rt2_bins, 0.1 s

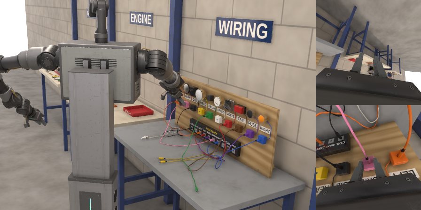R 778 -358 214, 38 -52 -76, 81 59 0, 30. L 383 487 137, 69 -18 -71, 26 97 0, 30. Base. Camera -1596 -483 865, 95 12 -27, 13 -99 3

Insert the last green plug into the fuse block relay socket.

0 123 134 135 128 128 128 186 128 128 128 128 128 128 186 128 128 128
